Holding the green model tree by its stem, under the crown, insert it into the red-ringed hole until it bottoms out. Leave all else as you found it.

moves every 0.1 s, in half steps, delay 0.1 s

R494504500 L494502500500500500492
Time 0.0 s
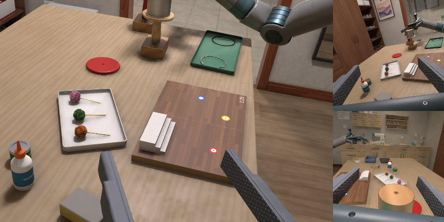C534 R505568488467507406406509534128e603597533 L510564325469507595595513530128e610589261

R496500499 L494500510498496496500
R503496500 L490500526495488488489
R509496502 L483504547491480477500
L475510563488474468492
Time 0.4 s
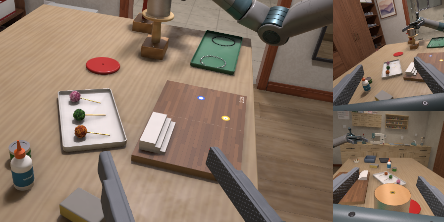C534 R504568488467507406406509534128e602597532 L507565327467509594594510533112e610589260

L467512572486470464500
L464514575485468463492
L464514575485466463500
L467514575485466463492
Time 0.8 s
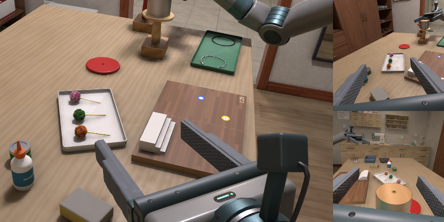C534 R504569488467507406406509534128e603597533 L502568338456524587589495546096e609581256

L468514573486464461500
L470514572486464461491
L470516572486464461500
L468516573485464463492
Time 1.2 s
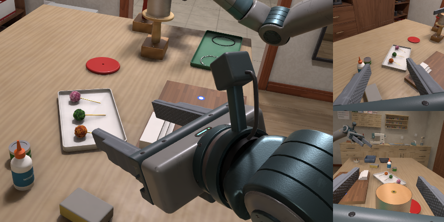C534 R504569488467507406406509534128e603597533 L497570349448540576576481562079e601572255

L468518573485466463500
L468518570483466461492
L468518570483464461500
L471518570483464461492
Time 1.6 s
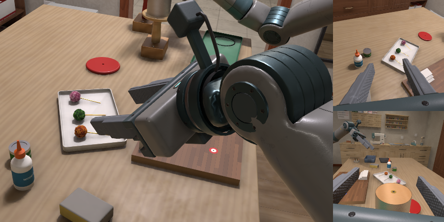C534 R504569488467507406406509534128e603597533 L492574360446557562559473576063e586571263

L472520571483464461500
L475522571483466461492
L474524570483466461500
L477526570485466463492
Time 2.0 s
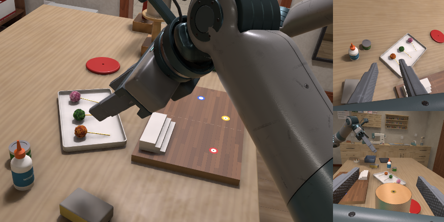C534 R504569488467507406406509534128e603597533 L487578371450573547537469588047e568569278

L478528568485466463500
L479530569484466460493
L481530568484466460500
L481532568483466461500
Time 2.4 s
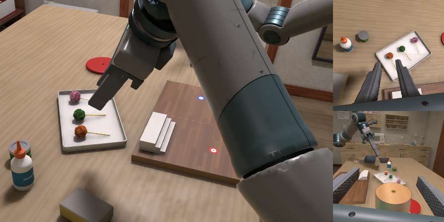C534 R504569488467507406406509534128e603597533 L482583382460586532514471595032e554566296

L482534566483466461500
L485538566483466461500
L485540566485466463500e455452625
L485544563485466463500e463452624
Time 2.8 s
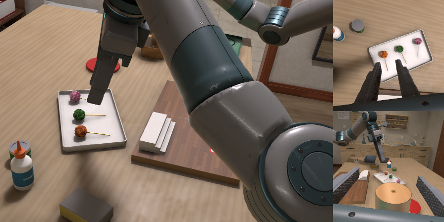C534 R504569488467507406406509534128e603597533 L479588393475595519491478597032e544561316

L486546559485466463500
L485550556485466463500
L489550552486468464500
L493550544488472468500
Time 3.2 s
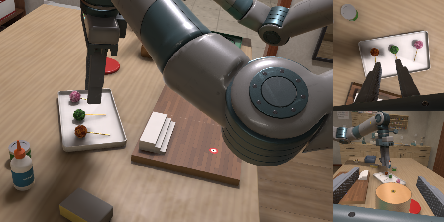C534 R504569488467507406406509534128e603597533 L476596403494599508470491595032e538554336

L497544534490478478500
L496540526493486486500
L497530516
L498520509
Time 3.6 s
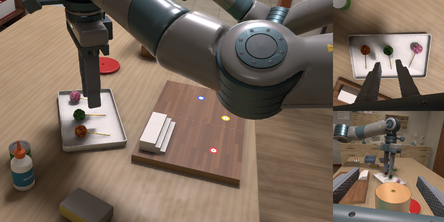C534 R504569488467507406406509534128e603597533 L475603409506600503459500591032e537550353

L500508503
hold
hold
hold
hold
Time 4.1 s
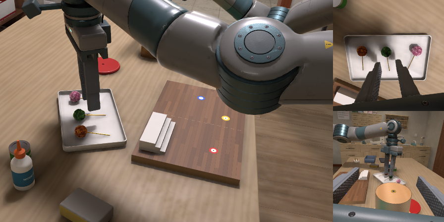C534 R504569488467507406406509534128e603597533 L475605410506600502458500591032e538550356

hold
L505496497
hold
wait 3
L505510497502500501496
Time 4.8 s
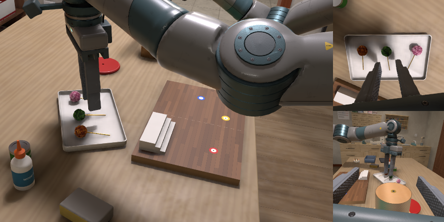C534 R504569488467507406406509534128e603597533 L475605409506600502458500591032e538550356

L508524497502500501490
L508534497
L505534497500500500496
L504528498
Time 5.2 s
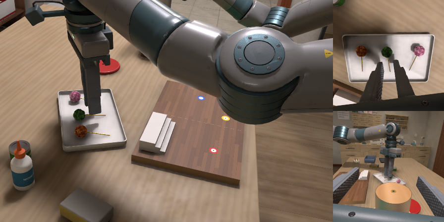C534 R504569488467507406406509534128e603597533 L476609409506600503458500591018e538552354

L503524500
L503516500
L503510497
L503504497
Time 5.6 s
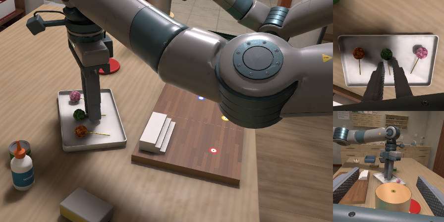C534 R504569488467507406406509534128e603597533 L476613410506600503458500591018e538554355

L503500497502500501497
hold
L503498497500500500485
hold
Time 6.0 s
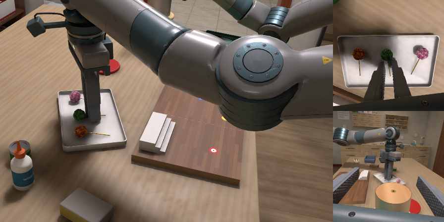C534 R504569488467507406406509534128e603597533 L476613409506600503458500591002e539555354

hold
hold
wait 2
L504486498503506505500
L506472500505510512500
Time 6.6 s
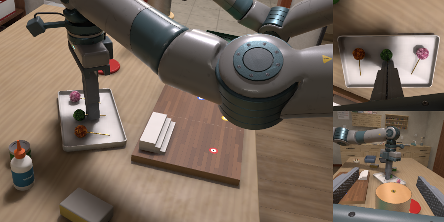C534 R504569488467507406406509534128e603597533 L476613409506600503458500591000e539555355

L511454496509518521500
L518444494510526528500
L529440491514530533500
L537440487514534536500
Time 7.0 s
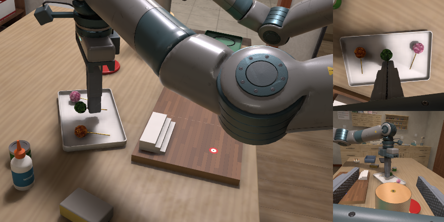C534 R504569488467507406406509534128e603597533 L477608409497600506466494594000e538556346

L544444486514534536500
L548448484514534536500e522534402
L555456482515534534500
L557460480515536534500
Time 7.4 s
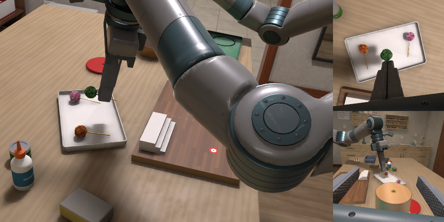C534 R504569488467507406406509534128e603597533 L482599408479597514485482597000e541560330

L559464477514536536500
L562466477514536536500
L565470477514534536500
L565474477514534536500
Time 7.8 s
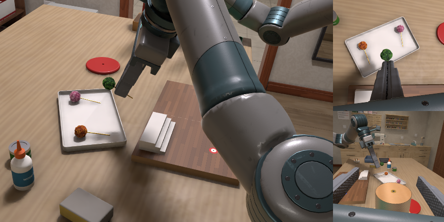C534 R504569488467507406406509534128e603597533 L491593405464590527508475596000e546566314

L566478476514534536500
L568480474515534537500
L569482475515536537500
L570486474515536537500
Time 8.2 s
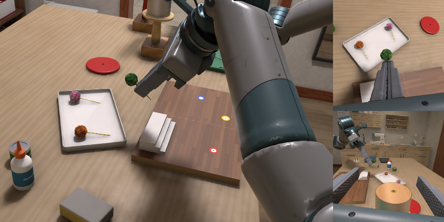C534 R504569488467507406406509534128e603597533 L501590401453579540531472591000e554571299

L570490474514536536500
L570492474514534536500
L570496474514534536500
L570500474515536537500
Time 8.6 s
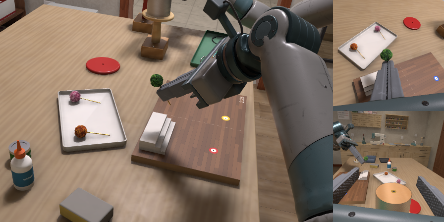C534 R504569488467507406406509534128e603597533 L511588397448565555552474581000e566576284

L572504472515536537500e608504400
L570506471515536537500
L570512471515534537500
R503498500 L568518474515534537500
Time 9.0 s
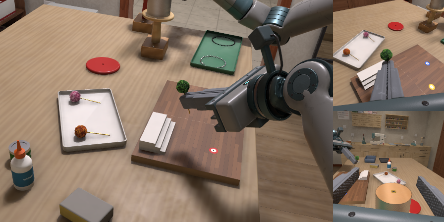C534 R504569488467507406406509534128e603597533 L522589393448550569571481568000e582577269

L565526474515534537500
L559532477514534536500
L550538480512530532500
L537538485512524526500
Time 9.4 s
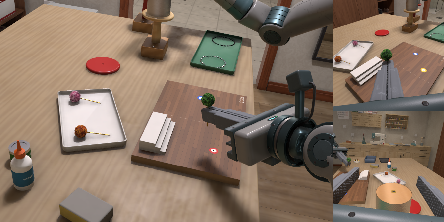C534 R504569488467507406406509534128e603597533 L532593390453535581585492552001e598575257

L525540490507516517500
L517538493
L510532498
L506524500
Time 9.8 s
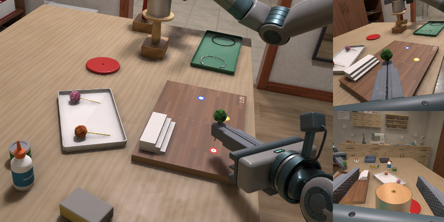C534 R504569488467507406406509534128e603597533 L536599388459526587590500543001e603572254

L503514500
hold
hold
hold
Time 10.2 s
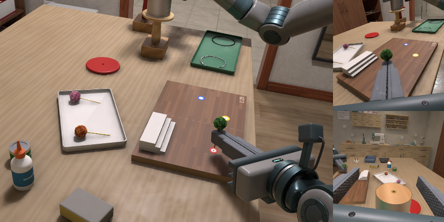C534 R504569488467507406406509534128e603597533 L537602387459526587591500542001e604573254

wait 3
L502498501
hold
hold
L503500503
L502506504
L502510504
